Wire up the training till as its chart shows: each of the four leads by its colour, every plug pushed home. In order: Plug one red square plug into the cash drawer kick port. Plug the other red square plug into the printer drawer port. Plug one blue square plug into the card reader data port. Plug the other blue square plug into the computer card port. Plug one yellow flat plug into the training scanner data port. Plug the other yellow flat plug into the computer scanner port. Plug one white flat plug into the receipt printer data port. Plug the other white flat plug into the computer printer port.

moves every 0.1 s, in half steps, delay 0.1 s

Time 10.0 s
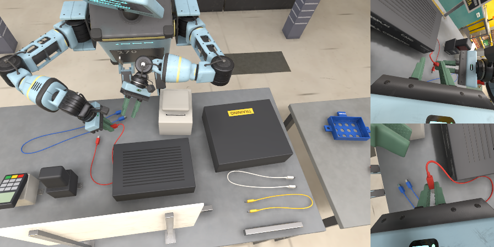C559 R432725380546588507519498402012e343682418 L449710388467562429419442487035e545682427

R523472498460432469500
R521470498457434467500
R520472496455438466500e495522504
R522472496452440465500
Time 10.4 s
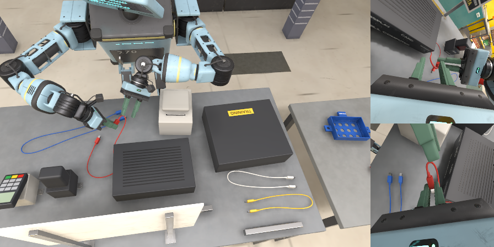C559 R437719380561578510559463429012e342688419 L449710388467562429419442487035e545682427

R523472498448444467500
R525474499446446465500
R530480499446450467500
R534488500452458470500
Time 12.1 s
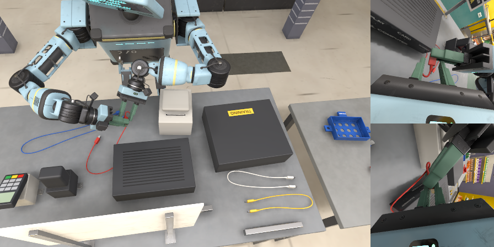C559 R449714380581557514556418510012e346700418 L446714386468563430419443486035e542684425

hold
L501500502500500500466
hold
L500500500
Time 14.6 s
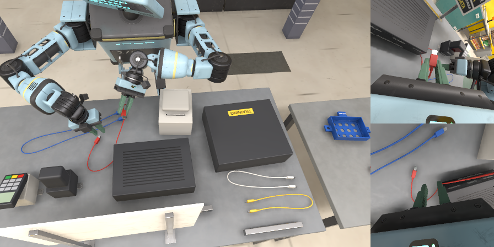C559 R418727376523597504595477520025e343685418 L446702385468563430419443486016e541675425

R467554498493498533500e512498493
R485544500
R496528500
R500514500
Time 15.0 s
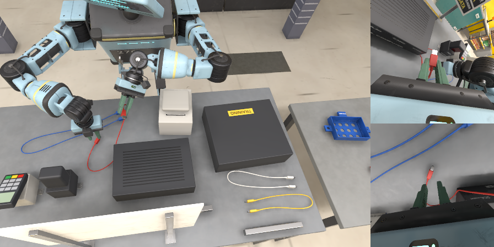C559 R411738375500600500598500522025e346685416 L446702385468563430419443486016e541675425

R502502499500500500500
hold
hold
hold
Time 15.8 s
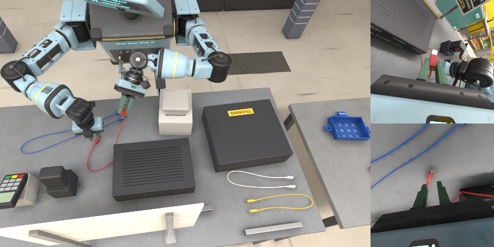C559 R410741376500600500599500512025e345687417 L446702385468563430419443486016e541675425

R498524522502560499500
R497524520500560500500
R498530518500544500500
R500532511500526500500
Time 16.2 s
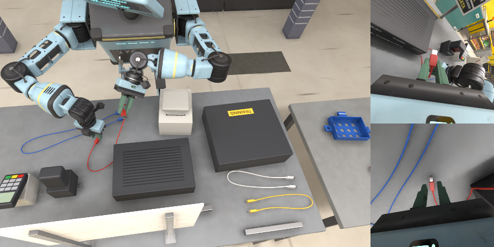C559 R410746381500600500595500470025e343690418 L446702385468563430419443486016e541675425

R500530504
R500522500
R500512500
R500504500500500500475
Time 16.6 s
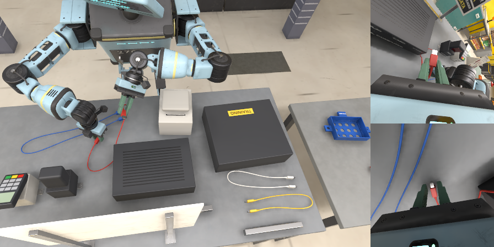C559 R410752382500600500593500463025e343693419 L446702385468563430419443486016e541675425

hold
hold
hold
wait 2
R500486500e499486498 L505494496499502496500
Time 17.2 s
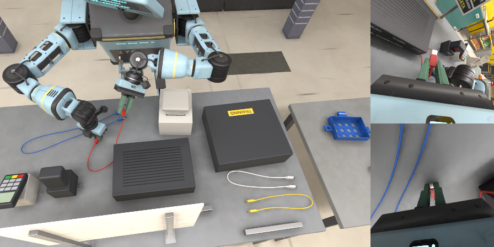C559 R410752382500600500593500463012e343693419 L446702385468563430419443486016e541675425

R502468499 L510488494499504492500
R506448498499500498500 L514482492498506490500
R509434494498500494500 L515480490497508488500
R522422489496502489500 L522472485498512484500
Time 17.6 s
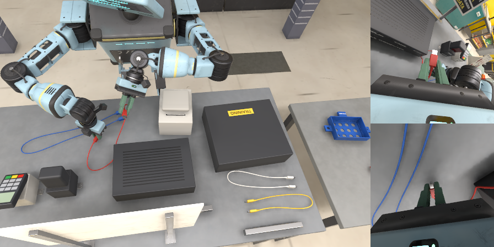C559 R411746381501600499593499463012e343689418 L447699384469564430416447489016e542673426

R536414482493502483500 L529464480498516479500
R549408477489502477500 L532460477499520475500
R556400474486502471500 L535458475499520475500
R562396471486502469500e514470492 L535454475498522473500
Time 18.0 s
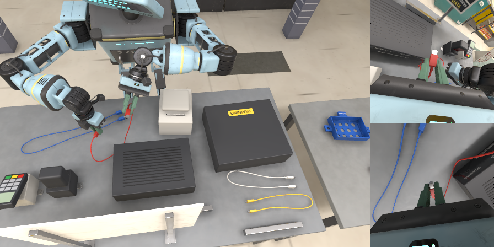C559 R418728378513599494591486462012e344684417 L453693380471568432408460500016e545667429

R565394468485504467500e518468491 L537452475498522473500
R565392468487504466500e517468493 L537454475498522473500
R563390469487502466500e520472492 L534456476497522475500
R563390469485502467500 L532458477498522477500
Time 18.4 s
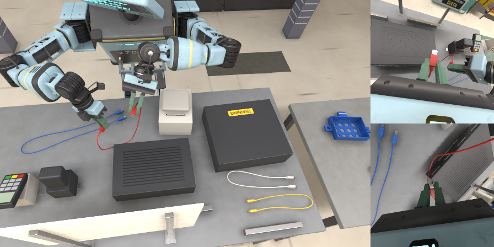C559 R431705371535592483584461463012e348677416 L461683375474572436404479516016e548660432

R563398469487502466500 L531466479500520478500
R559398470488502468500 L526468483499516481500
R553410475489502472500 L519476488499512486500
R538434483490502480500 L513484490498508490500
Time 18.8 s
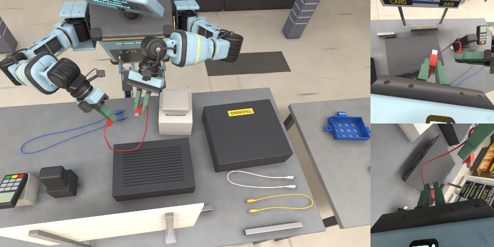C559 R445682364556579474572439467012e354672413 L467675370476575439405494530016e549656434

R523458489492502486500 L510486492500506494500
R510480494 L505492496500504496500
hold
hold
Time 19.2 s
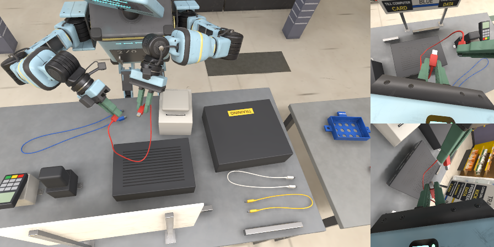C559 R451671362564571469564429469012e358670412 L469672369477577440406500535016e548654434

hold
hold
B499500502
B495502510
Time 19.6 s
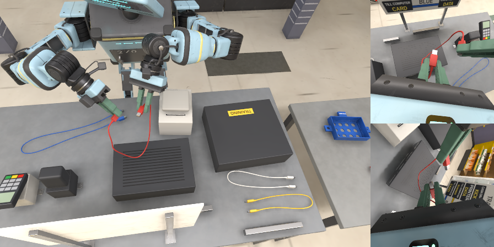C559 R451671362564571469564429469012e358670412 L469672369478577440406500535016e548654434

B487506523
L503498503 B479509538
B472511550
R502496506 B466513560
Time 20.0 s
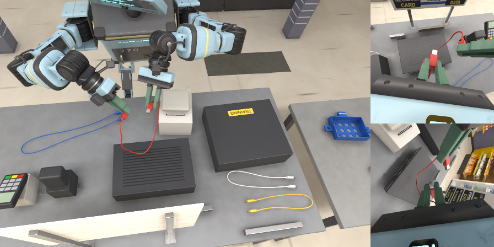C559 R461672367566571474566429473012e366670412 L480672375482577439404500529016e555654446

B461515568
B459515572
B459515573
B460515572
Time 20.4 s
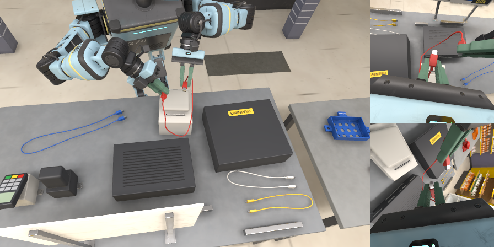C559 R494671389569571487570430487012e391670414 L510672401494577436400500510016e570654485

B463514566
L499500498 B467512558
B473510548
B481508536
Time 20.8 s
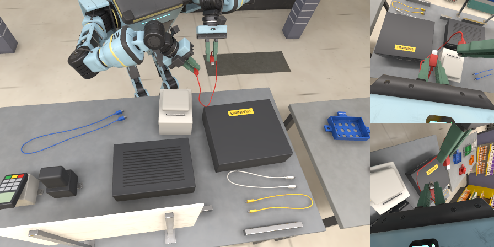C559 R522671419570571501571430501012e416670422 L535672433506576436401500490016e577654527

B489505521
hold
hold
hold
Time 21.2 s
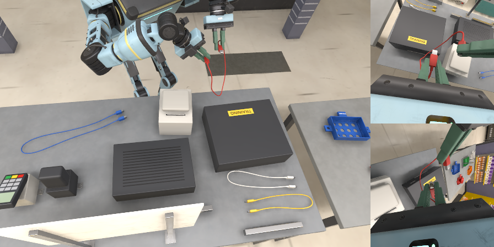C559 R530671430570571506571430506012e424670426 L543671446511576436402500483016e577654542

hold
hold
hold
hold
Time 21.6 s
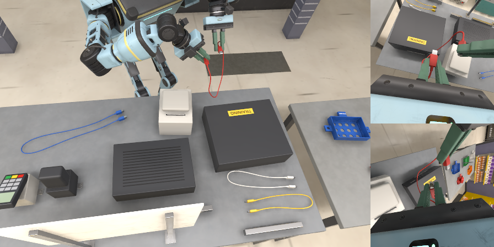C559 R530671429570571506571429506012e424670425 L542672445511577437401500483016e577654541

hold
R504510494 L500516500
R510524487 L498536501
R521546477 L497570499
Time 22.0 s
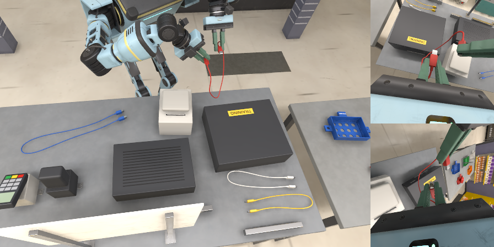C559 R530672429570571506571429506012e424670425 L542673445511577437402500483016e577655541

R529562469 L497596499
R535576463 L495616498e518552502
R537582458 L493624498500502500500
R537586458501502497500 L494628500
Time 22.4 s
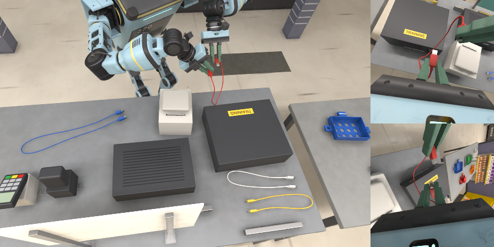C559 R535684423570571506571430506012e427677425 L542692445511577437402500483016e581664541

R539588457 L496628500
R537588458 L496624500
R536584460 L495620498500502500500
R529576465 L495610493e497554493
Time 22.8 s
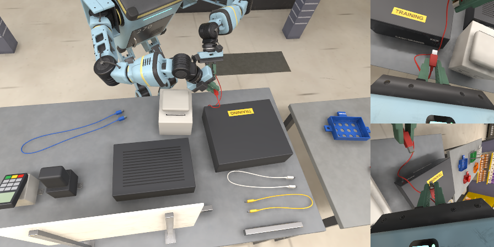C559 R543704413571571506570429506012e433687426 L541719444511577437401500483016e583679541

R523568472500502500500 L496598491
R515552483 L500572489
R506536493 L502544489
R502518499 L502520493
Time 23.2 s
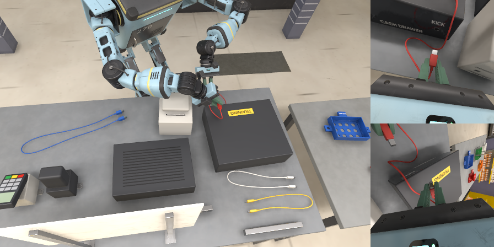C559 R548718407570571506571429505012e438693428 L540740442510577437401500484016e582689539

hold
hold
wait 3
L501498497
hold
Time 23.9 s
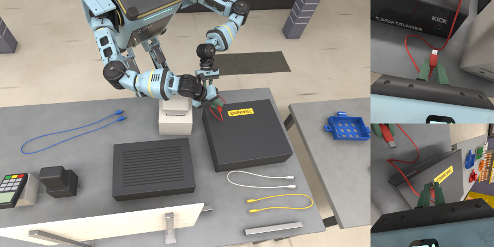C559 R549721407570571505571429505012e438694429 L540742442510576436401500484016e581691538

hold
hold
R502514499 L503500486
R504530499 L507502467
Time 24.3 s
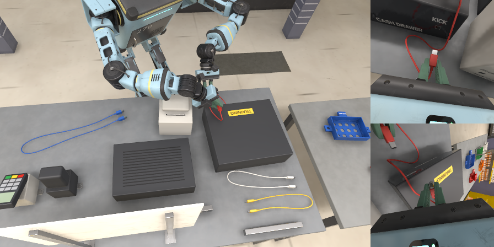C559 R549721407571571505570429505012e438694429 L540742441510576436401500484016e581691538

R504540499 L511504451500498500500
R502536499 L513504441
R500532500 L512502448
R500534500 L510502460
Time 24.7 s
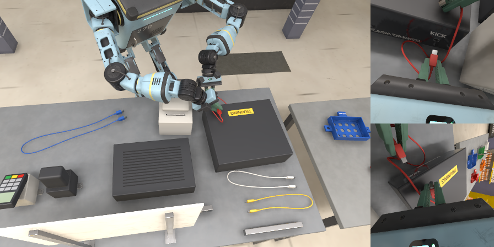C559 R549727407571570505570429506012e438698429 L542743430511577437401500483016e577691532

R500538500 L508502476
hold
hold
hold
hold
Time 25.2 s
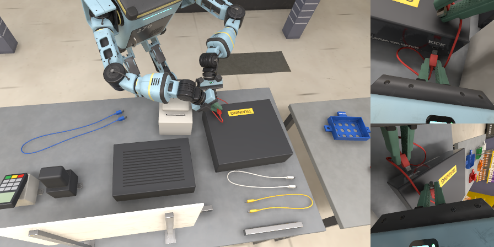C559 R549727407573569505568427506012e438699429 L543743426511576436401500483016e574692529

hold
L505504496
L505506496
hold
hold
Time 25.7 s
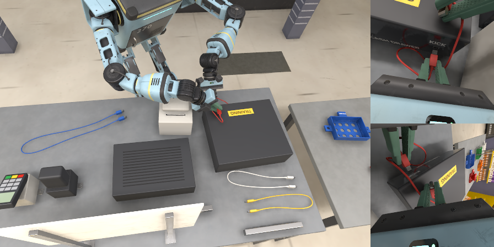C559 R549727407573569505568427506012e438699429 L543743426511576436401500483016e574692529

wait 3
L501502491
L503502486
L504502483
L505502481
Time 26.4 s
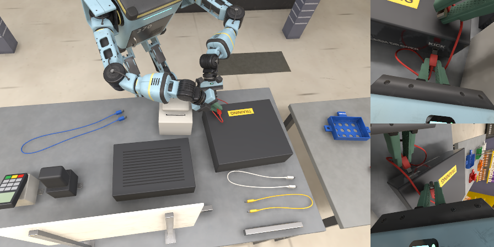C559 R549727407573569505568427506012e438699429 L544743425511576436401500483016e574692528

L504502477
L508500471
L508500467
L509500462497500499500
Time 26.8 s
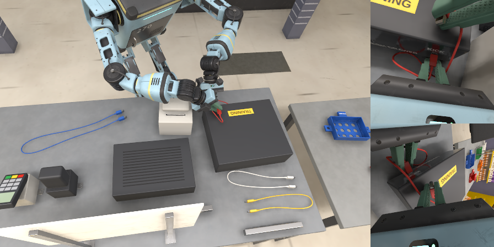C559 R549727407573569504568427506012e438699429 L544743422511577437401500483016e571692526

L509500468
L510500470
hold
hold
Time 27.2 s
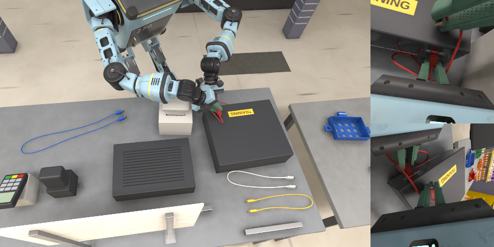C559 R549727406573569503568427506012e438699429 L544744420511578438401500483016e570692524

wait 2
L506500487
L503502497
L502502499
hold
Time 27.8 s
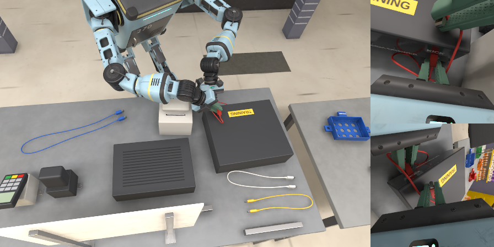C559 R549727406573568504568427506012e438698429 L544744420511577437401500483016e570692525

hold
hold
hold
L503500501
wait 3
L502500499500500500518
L502502499
hold
R501536508 L502500499
R501524508 L502490506
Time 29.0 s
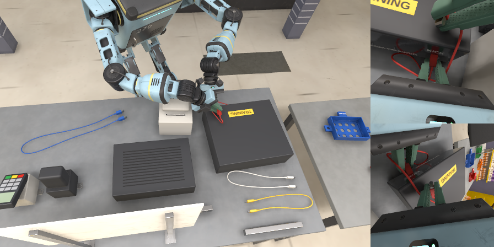C559 R549727406573568504568427506012e438698429 L544744420511576436401500483016e571692525

R501506508505500507500 L501476513
R498482511511506506500 L498456522
R496456512523516504500 L494446528499498503500e521464520
R490444508539532502500 L492434529497496510500
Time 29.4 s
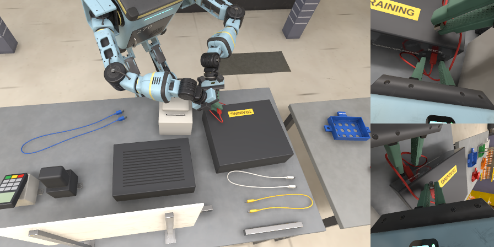C559 R549724407571571506571429499012e438697429 L544737423511576436401500483034e573690527

R484456508557546503500e482478492 L492428529496496517500
R483468511566554504500 L491416527492494529500
R483474511569556505500 L489406528489492539500
R484480513569556505500 L489396526489490547500
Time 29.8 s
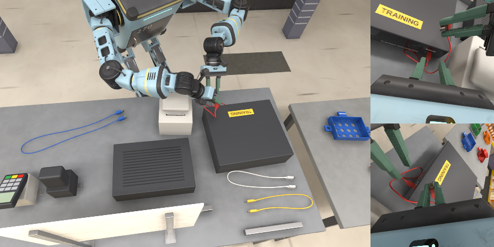C559 R546715409572569510562442447012e435693427 L542720430501574433404483479034e578683533

R483480511568554508500 L487394522488490552500
R483482511568552508500 L483416505489492549500
R485482510569554507500 L482446486493494542500
R482484509570554509500 L484482476497496525500
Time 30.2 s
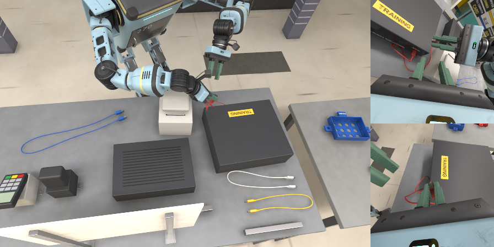C559 R542711412574566514533482407012e431692426 L539700433481565427418449476034e583681541

R483482511571552511500 L489508477
R483480511571550511500 L496514484
R485480512572550513500
R483482511572550515500
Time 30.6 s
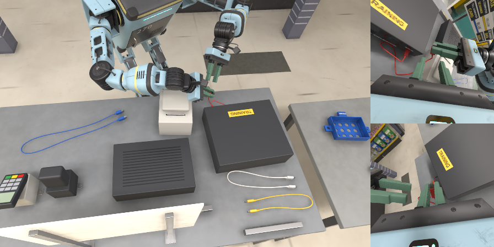C559 R539707414576563518494534406012e426692425 L537700429477563426422443475034e582683538

R484482513570550515500
R485484512570548515500
R487486511570548515500
R497492514568544514500
